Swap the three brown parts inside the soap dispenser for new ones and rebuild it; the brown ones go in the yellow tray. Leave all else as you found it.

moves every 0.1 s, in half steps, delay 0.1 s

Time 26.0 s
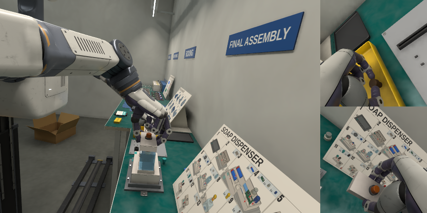C514 R500550372500600500600500508036t515521624i524572625m507572625r490543556l478541551e448501290 L490607522493600501401493492012t517473607i518437608m507455565r490459558l478459552e403523558

Lt500503500i499492500m500500506r500500504
Lm500500506
Lm500501505r500500502l500500502
Lr500500502
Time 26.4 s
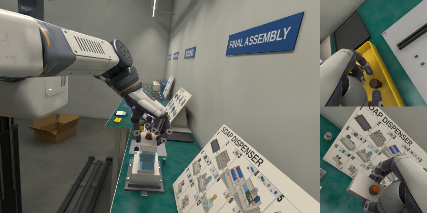C514 R500550372500600500600500508036t515521624i524572625m507572625r490543556l478541551e448501290 L490607522493600501401493492019t517476607i517430608m507456571r490459561l478460555e403523558

Lm500500502r500500502l500500502
Lt499500500r500500502
Lr500500502l501500502
Lr500500502
L500486500
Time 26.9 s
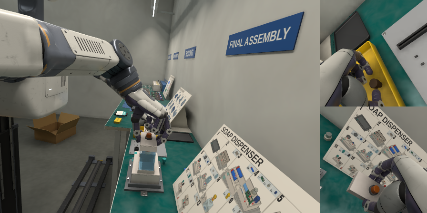C514 R500550372500600500600500508036t515521624i524572625m507572625r490543556l478541551e448501290 L490607522493600501401493492018t517476607i517430608m507456574r490459565l478460558e403523558

L500462500r500501501l500501501
L503444490500502500500t500502500i499499500
L510446475500504500500
L521456450500512500500l501500500e522502498
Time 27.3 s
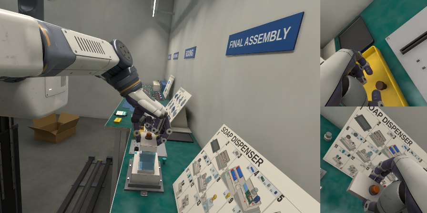C514 R500550372500600500600500508036t515521624i524572625m507572625r490543556l478541551e448501290 L491598520493600501400493494020t517477607i517429608m507456574r490460566l478461559e402520558

L533468425498520500500e545516492
L538478409498526498500e557526487
L538488407498530498500e562530483
Rt504530491 L531494418498528498500
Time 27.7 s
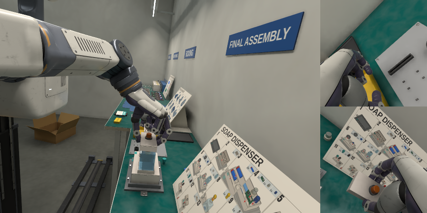C514 R500550372500600500600500508036t515521624i524572625m507572625r490543556l478541551e448501290 L497593503494600501401494510020t517478607i517429608m507456574r490460566l479461559e412524556

L526498436498524498500
L523502442498522498500
L528502434498528498500
L533502421498534498500
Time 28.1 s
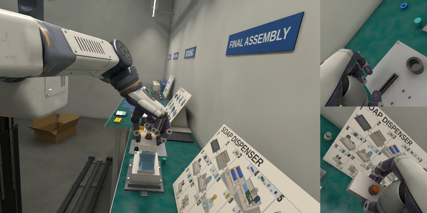C514 R500550372500600500600500508036t516521624i524572625m507572625r490543556l478541551e448501290 L503593488496600501405496530020t517478607i517429608m507456574r490460566l479461559e421529552

L538504409498538498500
L541506401498538496500
L543506397498538496500
Rt502529491m499486496 L543508395498538496500e579520445
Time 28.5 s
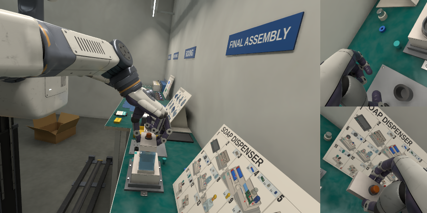C514 R500550372500600500600500508036t516521624i524572625m507572625r490543556l478541551e448501290 L511594471498600501414498551020t517478607i517429608m507456574r490460566l479461559e436535544

L541510397498534498500
L538510407498528498500
L531512422498520498500
L521508450498512498500
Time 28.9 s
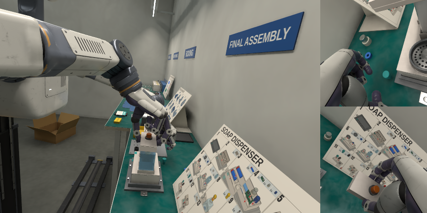C514 R500550372500600500600500508036t516521624i524572625m507572625r490543556l478541551e448501291 L518597453499600501426499567020t517478607i517429608m507456574r490460566l479461559e449538533

L508504477
hold
hold
hold
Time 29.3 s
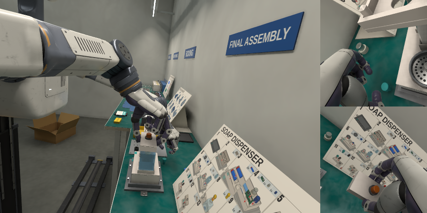C514 R500550372500600500600500508036t516521624i524572625m507572625r490543556l478541551e448501290 L519597450500600500428500569020t517478607i517429608m507456574r490460566l479461559e451539530

L500524500
L500544500
Rt502528492i498485496 L498550500
L498536500
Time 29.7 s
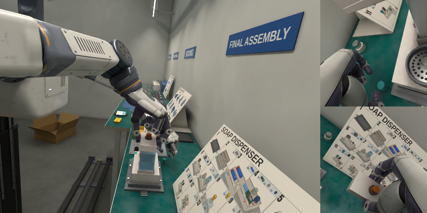C514 R500550372500600500600500508036t515521624i524572625m507572625r490543556l478541551e448501290 L519603450500600500428500569020t517478607i517429608m507456574r490460566l479461559e450542529

L498528500
L500522500
L500516500
hold
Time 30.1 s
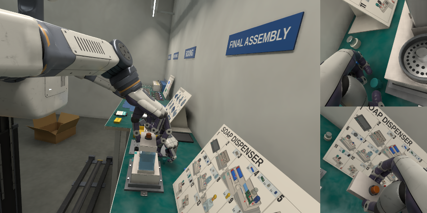C514 R500550372500600500600500508036t515521624i523572625m507572625r490543556l478541551e448501290 L519608450500600500428500569020t517478607i517429608m507456574r490460566l479461559e450544528

hold
Lt501495500i501505500
hold
Li501505500
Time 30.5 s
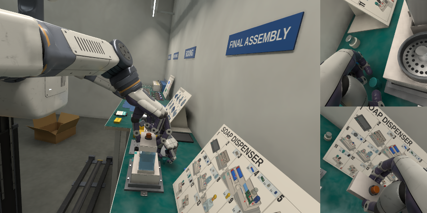C514 R500550372500600500600500508036t515521624i523572625m507572625r490543556l478541551e448501290 L519608450500600500428500569015t517474607i517433608m507456574r490460566l479461559e450544528

Lt500498500i500505500
Li500505500
Lt500498500i500505500
Lt500497500i501505500
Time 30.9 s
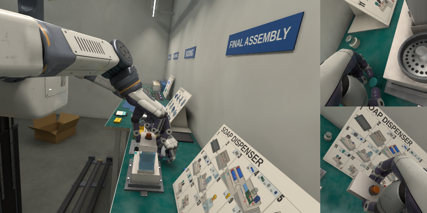C514 R500550372500600500600500508036t515521624i523572625m507572625r490543556l478541551e448501290 L519608450500600500428500569010t517472607i518438608m507456574r490460566l479461559e450544528

Lt500496500i501505500
Lt500499499i500501499
Lt500498498i500502498r500500499l500500499
L500500500t501497498i501504498m500500497r500500497l500500497
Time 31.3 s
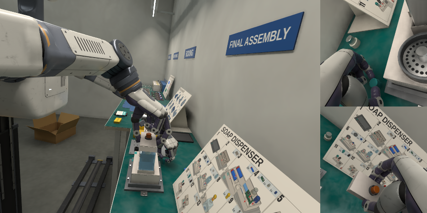C514 R500550372500600500600500508036t515521624i523572625m507572625r490543556l478541551e448501290 L519608450500600500428500569007t517470606i518440608m507456574r490460566l479461559e450544528

L500494500
L500486500t500497499i501505498m500500497r500500497l501500497
L500482500m500500497r500500497
L500480500m500500497l501499498e504486504
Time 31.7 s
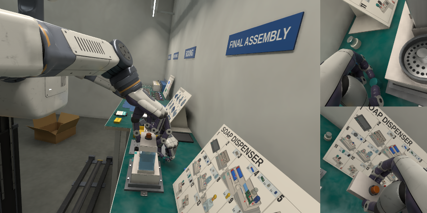C514 R500550372500600500600500508036t515521624i523572625m507572625r490543556l478541551e448501290 L519606450500600500428500569005t518468606i518440608m507456570r490460562l479461555e450544529

L500474500m500500497r500500497l500499498e503482506
L500468500
L500476500m500500497r500499498l500499498
hold
